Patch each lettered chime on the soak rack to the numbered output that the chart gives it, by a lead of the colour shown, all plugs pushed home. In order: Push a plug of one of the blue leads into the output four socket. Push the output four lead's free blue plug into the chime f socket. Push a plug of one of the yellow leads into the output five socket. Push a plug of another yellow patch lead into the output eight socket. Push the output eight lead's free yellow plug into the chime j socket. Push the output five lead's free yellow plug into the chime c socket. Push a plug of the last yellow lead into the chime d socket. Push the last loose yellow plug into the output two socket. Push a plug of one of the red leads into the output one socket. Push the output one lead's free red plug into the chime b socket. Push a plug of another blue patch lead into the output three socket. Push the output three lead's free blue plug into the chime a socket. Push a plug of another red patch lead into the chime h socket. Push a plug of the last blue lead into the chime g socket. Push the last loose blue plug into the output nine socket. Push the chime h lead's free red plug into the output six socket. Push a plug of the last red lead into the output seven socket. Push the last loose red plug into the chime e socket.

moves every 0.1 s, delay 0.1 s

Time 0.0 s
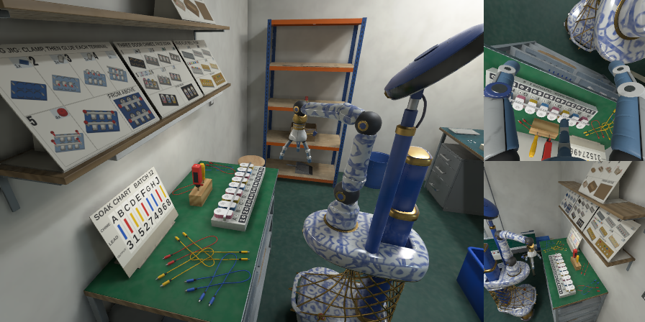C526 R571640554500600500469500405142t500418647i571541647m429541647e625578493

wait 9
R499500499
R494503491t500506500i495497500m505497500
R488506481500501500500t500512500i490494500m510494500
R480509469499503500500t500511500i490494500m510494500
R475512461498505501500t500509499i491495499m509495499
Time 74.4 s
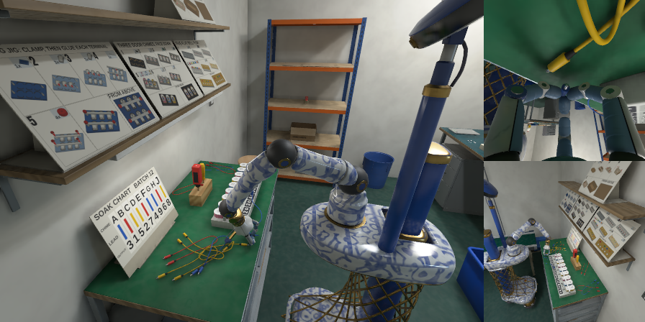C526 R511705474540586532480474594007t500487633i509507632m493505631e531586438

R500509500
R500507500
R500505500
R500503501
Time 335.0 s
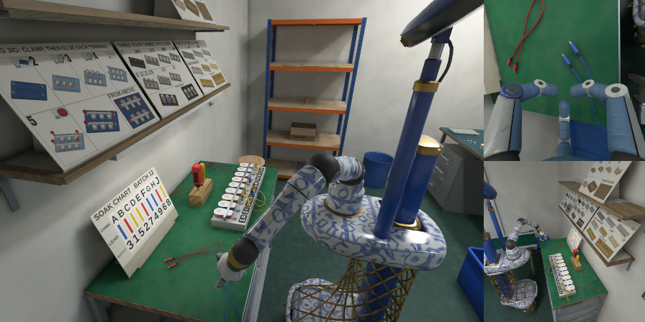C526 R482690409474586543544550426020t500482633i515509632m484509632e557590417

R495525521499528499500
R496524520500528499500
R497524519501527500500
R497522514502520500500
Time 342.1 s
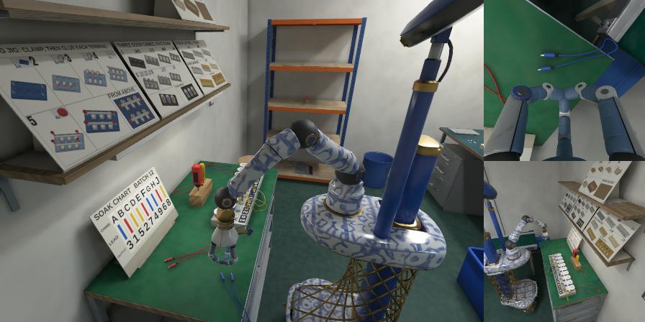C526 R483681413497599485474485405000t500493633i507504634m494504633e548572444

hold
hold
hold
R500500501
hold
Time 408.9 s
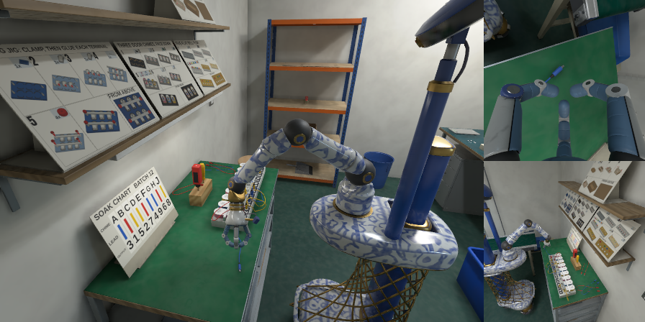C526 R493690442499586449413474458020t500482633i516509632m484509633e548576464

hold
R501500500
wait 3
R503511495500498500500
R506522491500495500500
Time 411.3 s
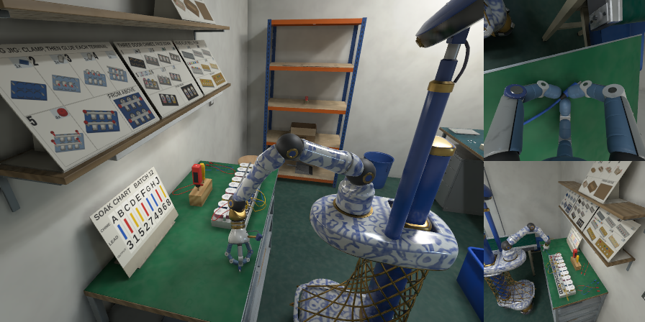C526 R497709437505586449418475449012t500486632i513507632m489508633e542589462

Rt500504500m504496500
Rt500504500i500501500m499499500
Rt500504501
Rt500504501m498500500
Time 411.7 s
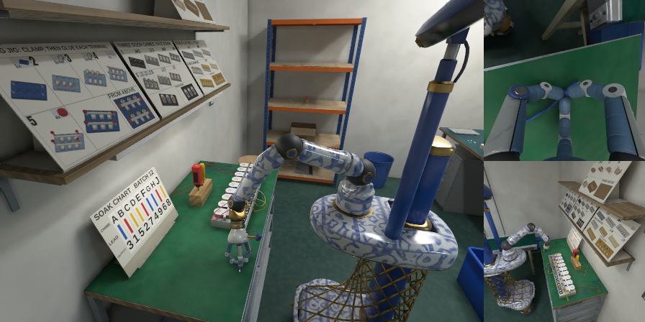C526 R497709437505586449418474449008t500491633i514507632m490507632e542589462

Rt500500499i497499500m502497499
Rt500502497i495497498m506495497
hold
R501502499
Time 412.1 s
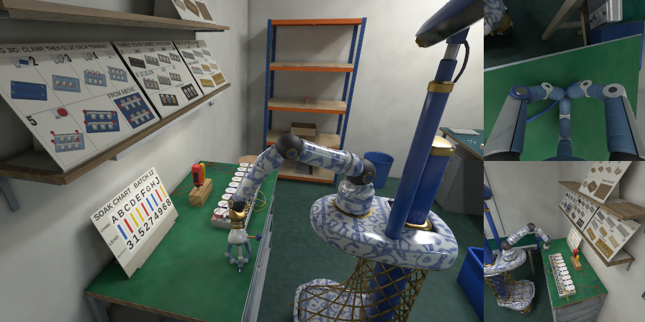C526 R496709437505586449418474449006t500491632i512506631m491506632e542589462

R501499499i495498498
R501495499t500504497i495498498m506495496
R501489499
R501484500t500505497m507495495
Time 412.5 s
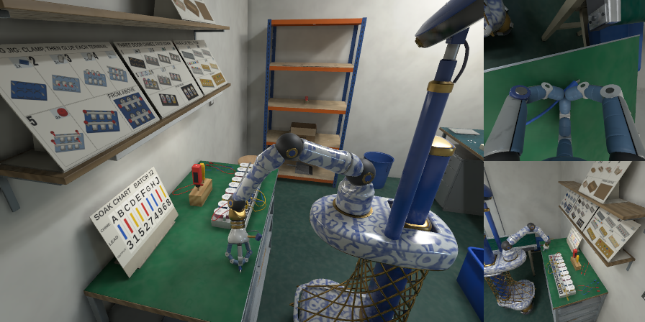C526 R497707437505586449418474449003t500491632i508504629m492506633e542588462

R500479500
R500477500i499499500
R500476500
R500481500
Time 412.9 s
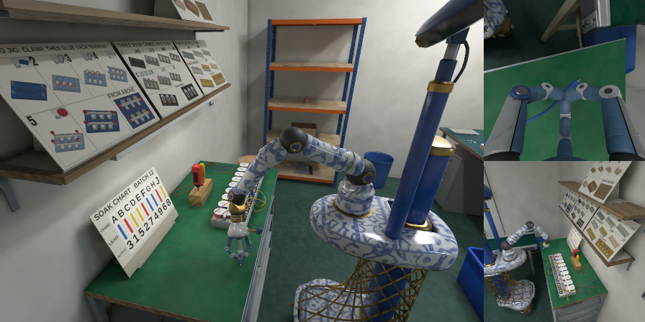C526 R497698437505586449418474449002t500492632i507504629m492507633e546581462

R500490500
hold
R500500500
hold
R500494501
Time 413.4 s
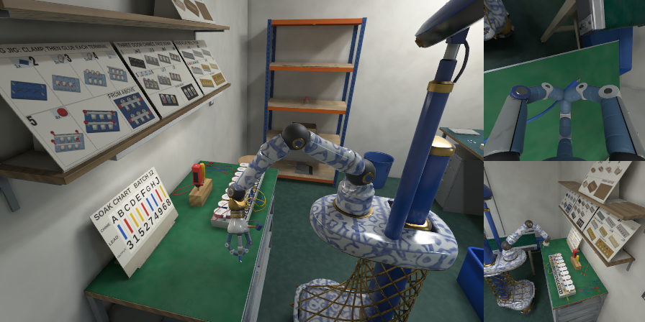C526 R497695437505586449418474449002t500492632i507504629m492507633e547580462

R500484503
R500472506503499501500
R500461511509499503500e523471488
R500456514514498505500t500506496i498499499m507494494e531467481
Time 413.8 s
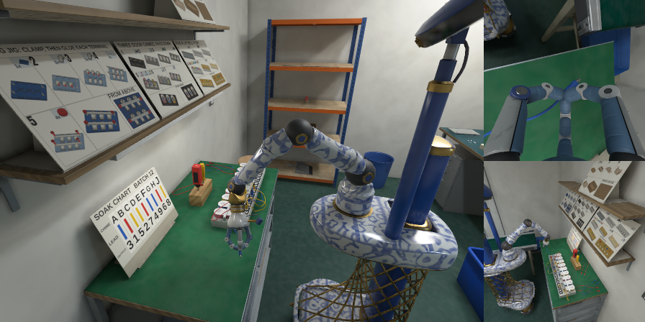C526 R497685439504588453419475447002t500492632i507504629m492507633e552572460

R501456516519498506500i497498499m508493494
R500458520522497507500t500507496i496498498m509493493
R499460523523497507500
R499464527523497507500t500508495
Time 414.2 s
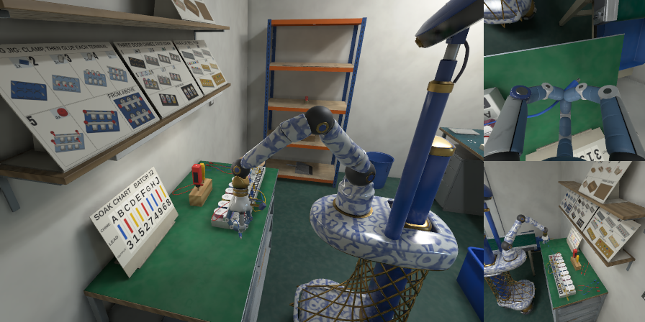C526 R496666450494598483423485437001t500492633i507504629m492507633e566560453

R500470531524498507500i496497497m510492492
R499476535525498506500
R499481539525497506500
R499489542524497506500e512502478
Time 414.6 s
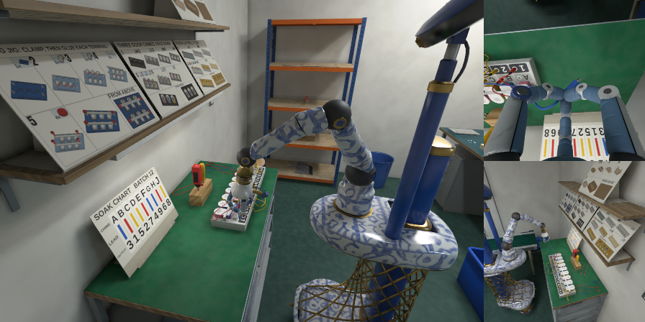C526 R496657463486598512426498433001t500492633i507504629m493507633e575556447

R499496544524497506500
R499503544525498505500
R499509543525498505500
R499515541525498505500
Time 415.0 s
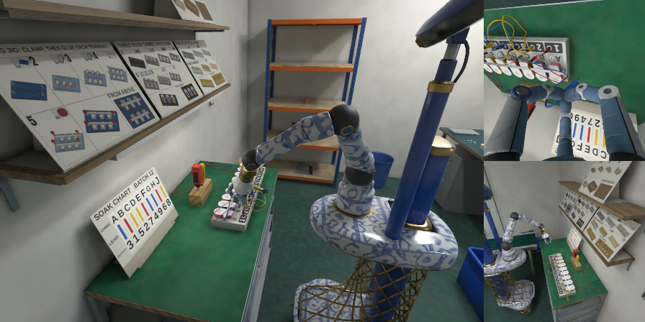C526 R496657482478588542428515432001t500492633i507504629m493507633e576560437

R499522538525498505500
R499529535525498505500
R500535531524498505500
R500539525520498504500
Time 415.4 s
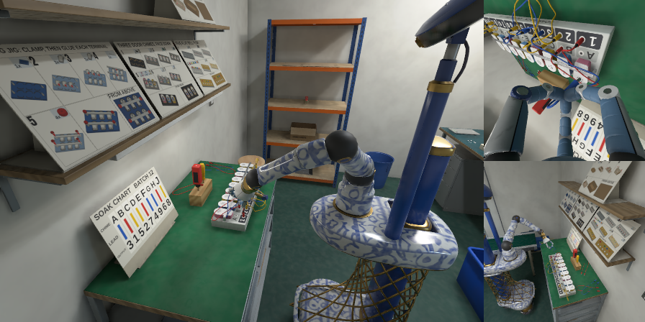C526 R495670499471565570428534439001t500492633i507504629m493507633e571580420

R500542519514499503500
R500539513509499502500
R501530508
R501519503
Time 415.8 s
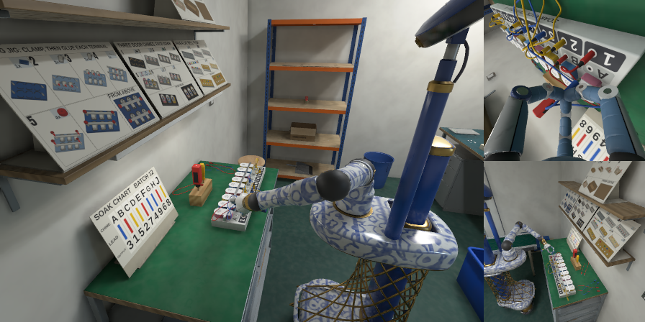C526 R495683503470557576428539442001t500492633i507504629m493507633e567603412

R500510501
R500505500t500506496i498499499m507493494
hold
hold
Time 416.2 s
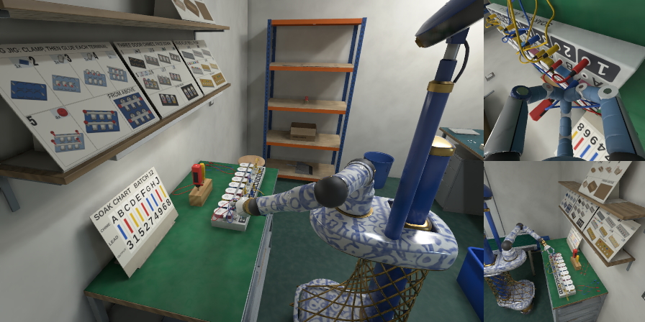C526 R495686504469557576428539442001t500492633i507504630m493507633e566605411

hold
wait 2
R497503501
R494507502501501500500
R494508503
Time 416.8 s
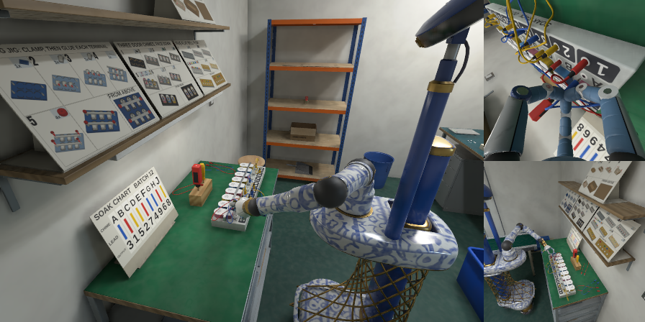C526 R494687504470556577428539443001t500492633i507504630m493507633e565607412

R495506502
R496504502
R496504502
R497503503
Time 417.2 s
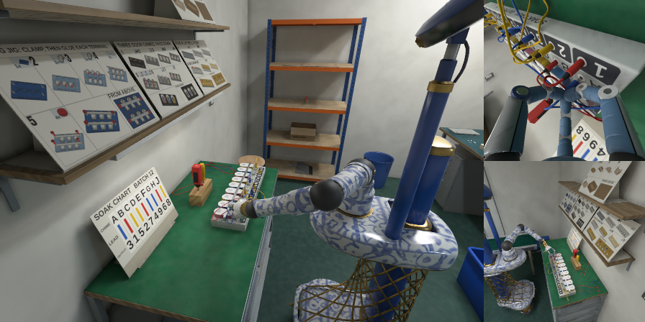C526 R492689505470556577428539443001t500492633i507504630m493507633e563609413

R498503503
R498502502
R498502501
R499502500499499500500
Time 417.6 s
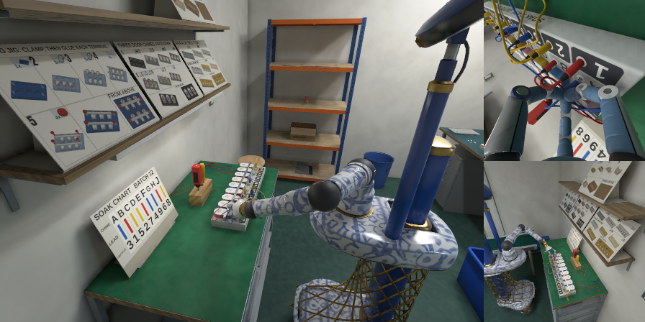C526 R491690506470556577428539443001t500492633i507504629m493507634e562610414

R500502500497499499500
R501502499494500498500t500507495i497498498m508492493
R502502499493500497500i496497497m509492492
R502502499492500497500t500508495i495497497m510492492
